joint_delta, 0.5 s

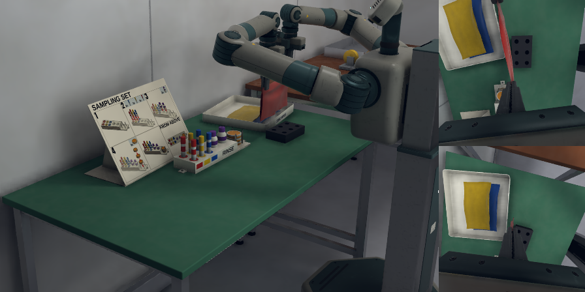R joints 105 36 -84 108 -76 99 -23, 554 -158 226, 3 0 -100, -99 -12 -3, 2. L joints 107 23 -86 107 107 -96 2, 528 46 226, 2 1 -100, -99 -12 -2, 2. Torso joints 610. Base. Camera -763 2037 899, 56 -74 -36, -79 -61 1

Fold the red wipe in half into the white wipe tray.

R485545492385417487310498 L494382478319427509448499 B500500500
